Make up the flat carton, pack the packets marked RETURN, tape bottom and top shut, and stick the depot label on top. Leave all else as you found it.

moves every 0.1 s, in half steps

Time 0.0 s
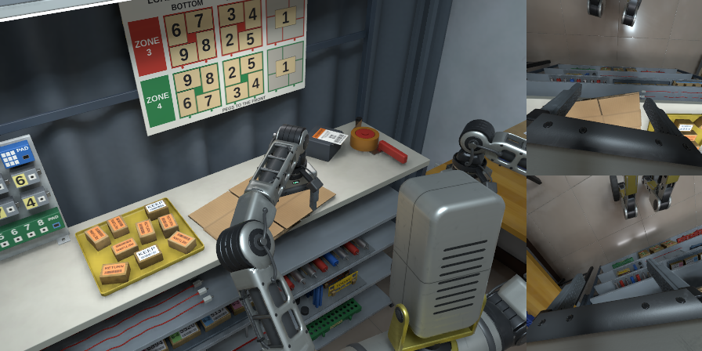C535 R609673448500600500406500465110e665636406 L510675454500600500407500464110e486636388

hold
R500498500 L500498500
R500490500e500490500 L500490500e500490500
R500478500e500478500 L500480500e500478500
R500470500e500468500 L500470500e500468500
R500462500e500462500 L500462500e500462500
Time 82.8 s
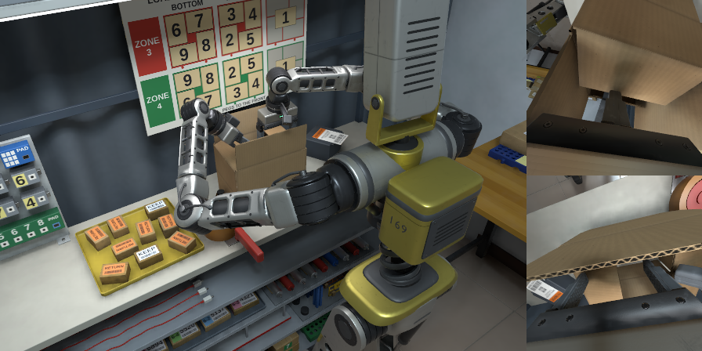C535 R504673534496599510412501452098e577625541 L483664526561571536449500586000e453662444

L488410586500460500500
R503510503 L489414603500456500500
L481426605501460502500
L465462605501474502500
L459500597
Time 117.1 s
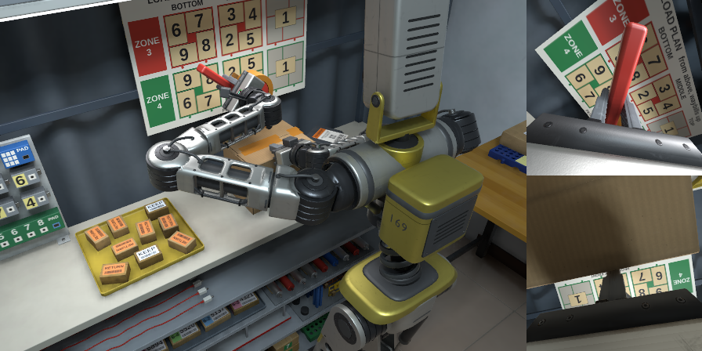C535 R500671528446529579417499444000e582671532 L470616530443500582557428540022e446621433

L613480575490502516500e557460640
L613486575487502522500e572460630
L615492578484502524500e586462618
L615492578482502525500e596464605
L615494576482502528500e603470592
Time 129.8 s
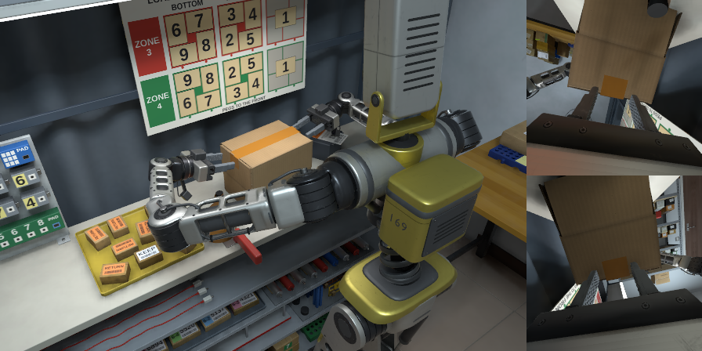C535 R524679562422519441560500420057e611675537 L467678519578523559439501580056e445650418

L509524505511500488500
L503502500
L503500500500500500500
hold
hold
hold
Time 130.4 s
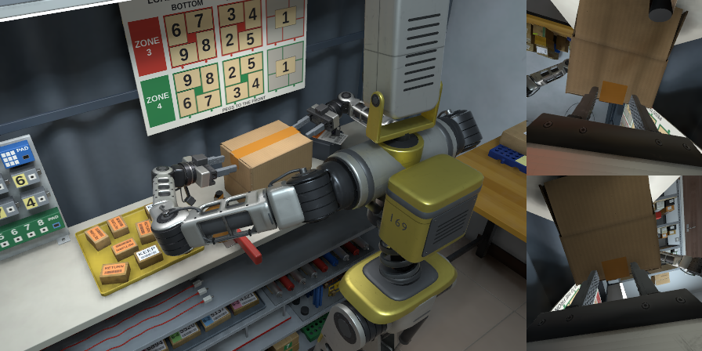C535 R524679562422519441560500420057e611675537 L468679519578519559439500580056e446654419

hold
hold
L502500499
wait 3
R489500493 L508500506
R480498485 L516500513500502500500e503512510
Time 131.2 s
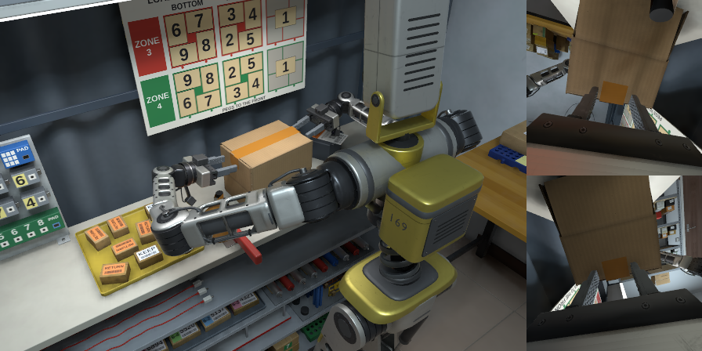C535 R523679561422519441560500420057e611675537 L469679520578519560439500579056e446654419

R482492481500502500500 L518494516500504500500e504516515
R490488482500506500500 L514488514500506500500e504512520
R509490482500514500500 L510490515500512500500e507514536
R521494472498518501500 L511494519502520499500e512518555
R521504472498518501500 L510504521502518499500e513518557
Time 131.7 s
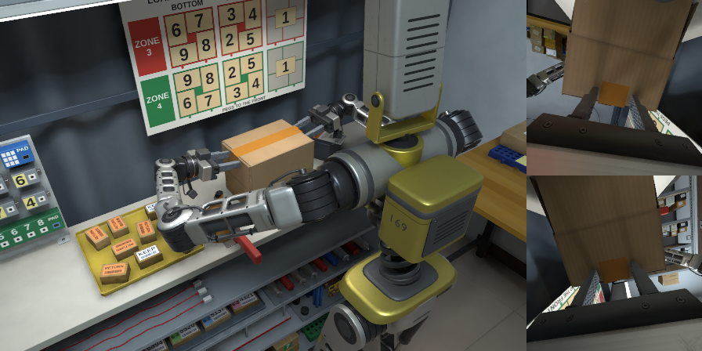C535 R524677557416519449552500414057e619680533 L471677523584519551448500585056e448658427

R516510479500512500500 L506510516500514500500e514516545
R518510490500504500500 L495510504e511518525
R524510504 L482510494e506516508
R522530510 L478532490e510522502
R514554507500500500500 L486554493
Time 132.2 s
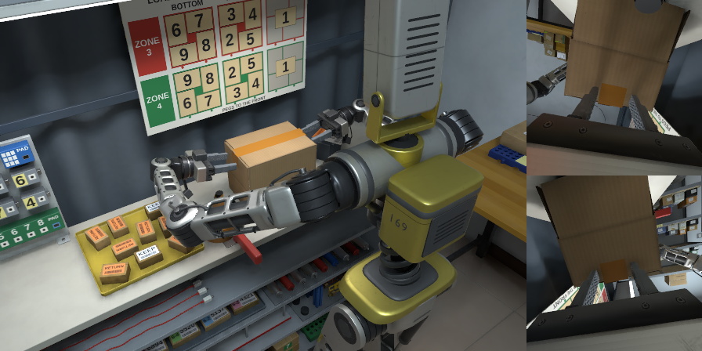C535 R530681556413519454547500412057e626683529 L469681523587519546454500589056e451662433

R505568503 L496568498
R501566502 L497566500
R500546500 L499546498
R502520499 L500520500
hold
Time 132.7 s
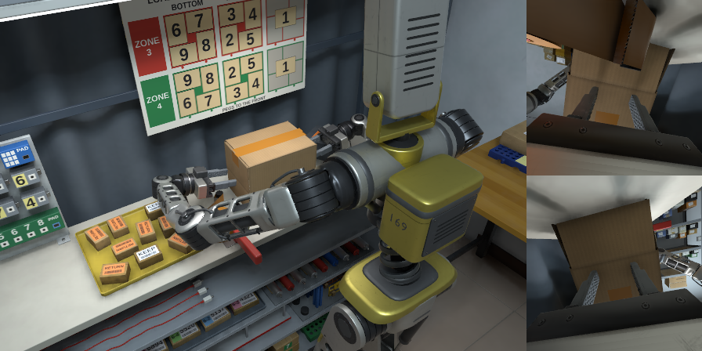C535 R530694556413519454547500411057e625686526 L468694523587519546453500588056e455667437

R501500502 L500500500
hold
R500500500
R499500498 L501500502
R486500496500498500500e495496507 L512500505
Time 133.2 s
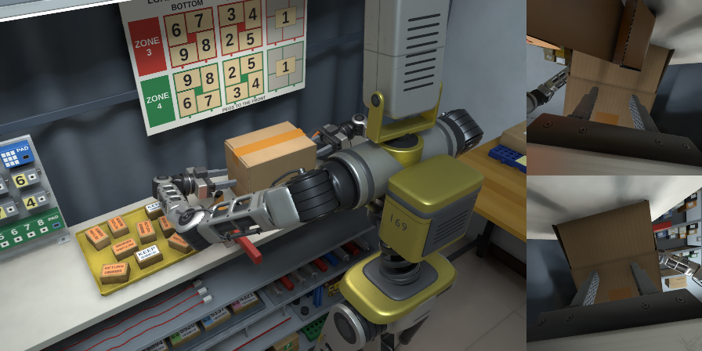C535 R530694556413519454547500412057e625686526 L468695523587519546453500588056e455667437

R475498492 L522498510499498498500
R477490491492498496500 L522490508493498495500
R484480487482498491500 L517476502484498490500
R494464487473498486500 L510462494472498485500
R499454480463498481500 L511452491464498478500
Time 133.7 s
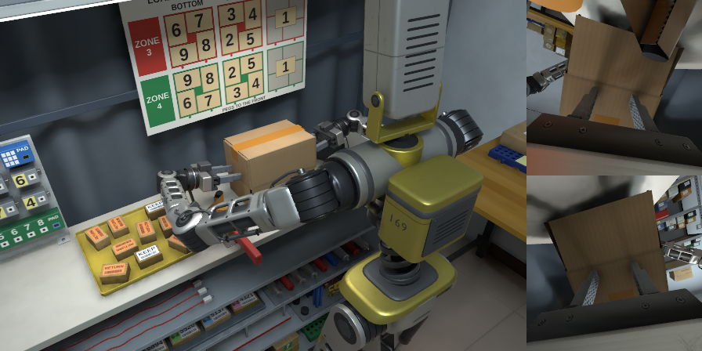C535 R527689554415519451547483413057e623685529 L472689523588519544453518586056e454667434

R499456477454498479500 L512456490457498473500
R498464476448500478500 L512466490452500470500e500498497
R498474476444500477500 L511476488449498467500e504510499
R499484474440502475500 L512484490446496464500e506514495
R498492476438504476500 L512494490444494464500e508518494
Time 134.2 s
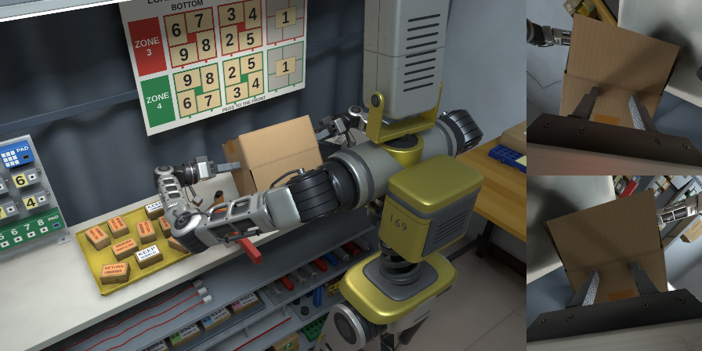C535 R528682549417511445534433434057e625683530 L473681519591510539464566566056e453666433

R496500477438506476500 L511502491442494462500e511524491
R496510480437506474500 L509514492442492462500e515530487
R495522481437508474500 L509524495442490465500e517532486
R494530484437510474500 L509534495441490466500e518532485
R493536485438510473500 L507540496442488468500
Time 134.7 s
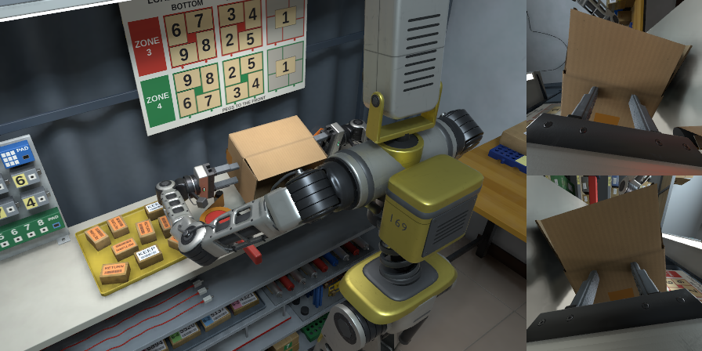C535 R528688546414502450509402481057e629685526 L474687516590501544490598519056e457673430

R493524488441512473500 L506530501443488469500e510518481
R491506489447512474500 L504510502446490472500e506512479
R492486494451510476500 L504492502450492477500
R491474495455508478500e520482512 L503480503454492479500
R489472496457508476500 L503480503454492479500e493492480
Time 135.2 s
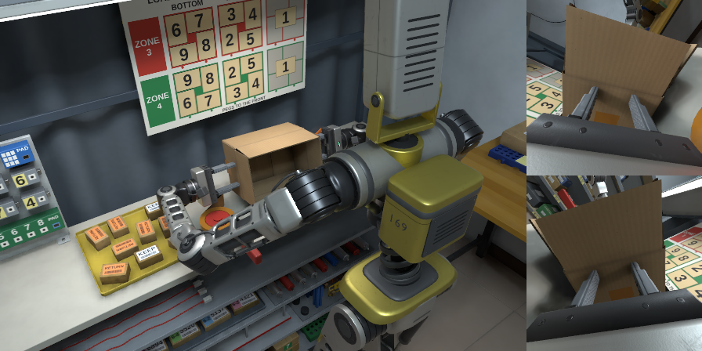C535 R527687545410503458485405526057e635684526 L473686516585501552515595474056e457675424

R490478498455508475500 L502484506452492480500e496494485
R489484499455508475500 L501490507451494481500
R488488502455508475500 L501492507451494481500
R487494503454508473500 L499500508449496480500
R485500504452508470500 L499506511446496480500
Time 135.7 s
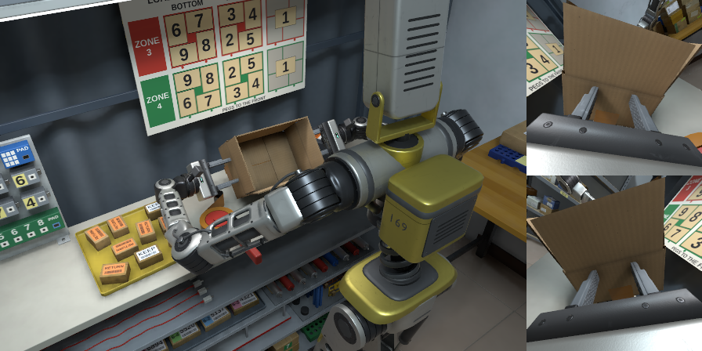C535 R526685547408510461465430563057e638678530 L470684518583509555535569437056e454671421

R485508507449506470500 L497514513444498479500
R484516508447504468500 L499520514442500478500
R482526510445504468500 L497530515441500476500
R482532510443504467500 L497538515440500475500
R482540510447504471500 L499544514445502475500
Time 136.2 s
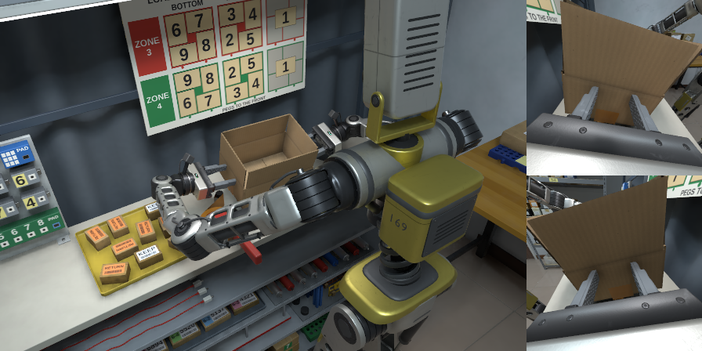C535 R523691550412519457453481586057e633673535 L467691521585518550547519414056e453668429

R484542508454502476500e465500511 L499546514454504479500
R488540505473502486500e474504506 L503542510473504486500
R491530502491502495500 L509532505491502495500
R495518497 L511518501
R493506495
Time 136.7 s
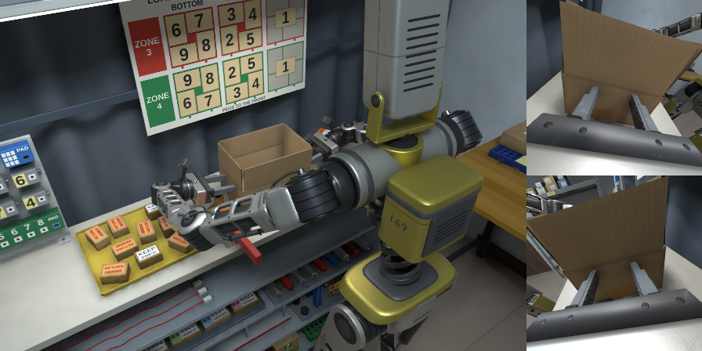C535 R522699551414520453452500588057e628674536 L466699522586519547548500412056e456669438

L508502501
hold
R494498499 L507500502
R508494506 L499498498
R525482518503504495500 L491496495500504500500
R545450525512502474500 L479494491
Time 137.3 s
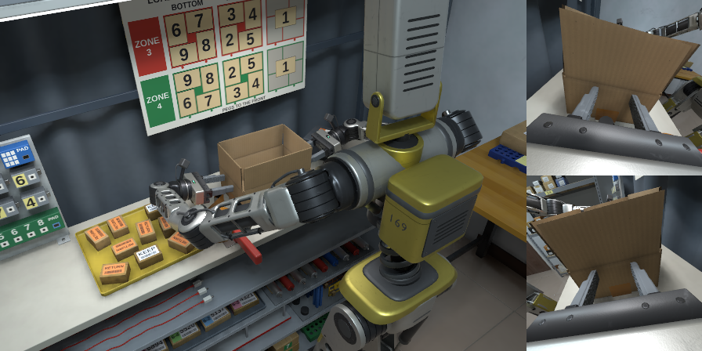C535 R526697553414524455454500589057e630673537 L465699522587519546546500411056e456669439

R552420527527500457497 L477490491498502504500
R549418521542492463500 L473476489493500514500e478468487
R543436511553480479500 L470458486488500523500
R534460500562464500500 L467446483484500531500
R525478495571450516494 L469442484483500533500
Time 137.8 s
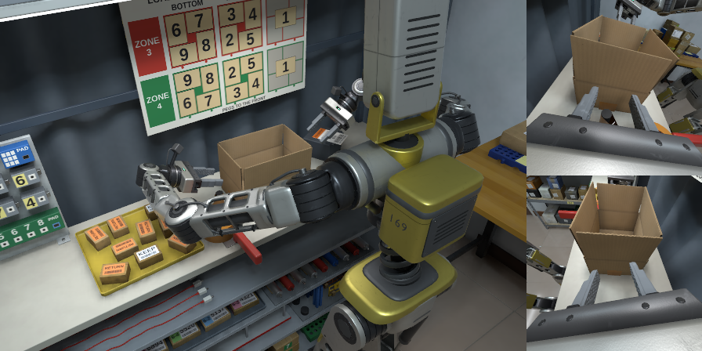C535 R537680557428558462438469572048e639653543 L457689518582539542546500411056e450660434

R521488490575444524500 L476438484485500528500
R519488489576442525497e517488496 L486438483488500523500
R519488489575440524500 L502436483494500515500
R521488490575438524497 L516436482498500507500
R521490490573436522500 L529442478
